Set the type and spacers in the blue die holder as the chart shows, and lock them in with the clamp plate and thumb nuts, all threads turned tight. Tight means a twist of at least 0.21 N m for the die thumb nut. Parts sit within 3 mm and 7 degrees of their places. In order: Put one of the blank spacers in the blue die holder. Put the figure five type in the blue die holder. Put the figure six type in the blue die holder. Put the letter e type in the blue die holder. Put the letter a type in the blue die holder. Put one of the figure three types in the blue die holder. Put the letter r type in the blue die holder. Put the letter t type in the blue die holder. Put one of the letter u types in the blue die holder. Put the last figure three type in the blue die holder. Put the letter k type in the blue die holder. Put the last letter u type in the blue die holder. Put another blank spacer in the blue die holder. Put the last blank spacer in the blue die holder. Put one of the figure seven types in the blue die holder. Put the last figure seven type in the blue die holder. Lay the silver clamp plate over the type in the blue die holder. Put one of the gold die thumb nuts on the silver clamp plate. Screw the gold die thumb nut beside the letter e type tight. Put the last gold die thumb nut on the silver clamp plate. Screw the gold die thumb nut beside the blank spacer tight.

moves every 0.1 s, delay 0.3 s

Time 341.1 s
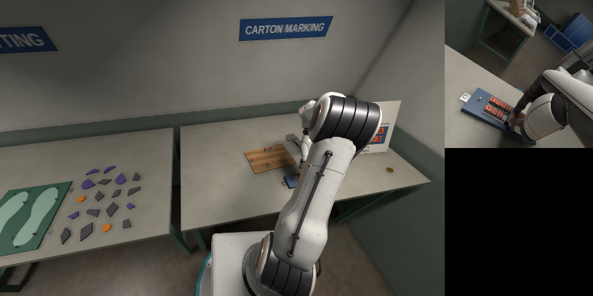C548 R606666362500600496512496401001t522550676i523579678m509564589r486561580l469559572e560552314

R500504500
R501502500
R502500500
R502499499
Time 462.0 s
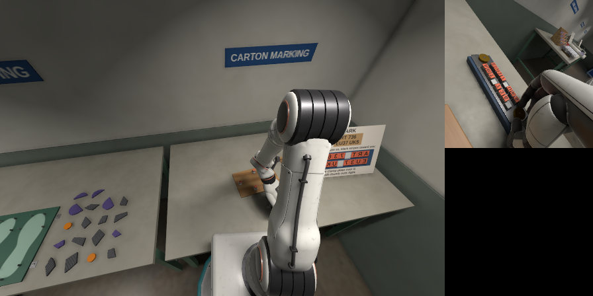C548 R569702332502600498564497423013t524542654i525590656m509561605r486557594l469555584e540545310

Rt501509496i502491495m500500497r500500497l501501497
Rt502517493i503485492m500499495r500500496l501501496
Rt502518493i503483492r500500496
Rt502518493i503482492m500500495r500500496l501501496
Rm500500495r500500496
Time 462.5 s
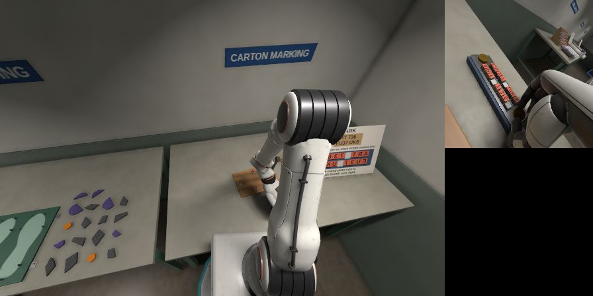C548 R569702332502600498564497423011t524542654i525588656m509561604r486557593l470555584e540545310

R500500499500501500500r500500496l501501497
R500500500500508500500m500500496r499501496l500501497
R500500500500515500500m500500496r499501496l500501497
R499500500500518500500
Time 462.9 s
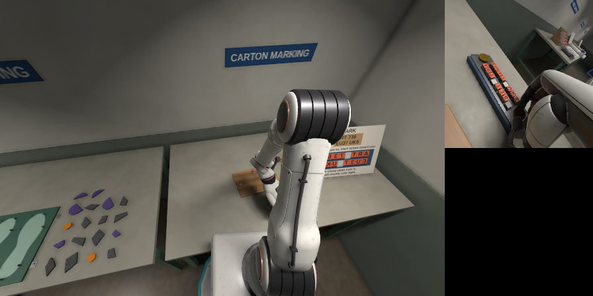C548 R569702332502600498564497423009t524544653i525587655m509561597r486557587l470557578e540546311

R499500499500518500500t505518493m500501497r500501496l500501497
R499500499500518500500
R499500499500519500500
R498500499500519500500m500502498r499502499
